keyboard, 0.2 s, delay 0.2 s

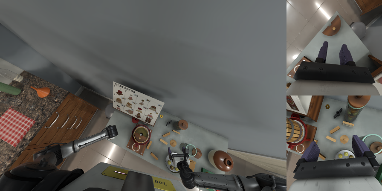R 239 784 -118, -2 77 64, 100 0 3, 94. L -290 885 -6, -39 92 -7, -18 0 98, 36. Base. Head 11 69. Camera 1023, 0 93 36, 100 0 0

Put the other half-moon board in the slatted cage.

L> a8 f7 q8 l1
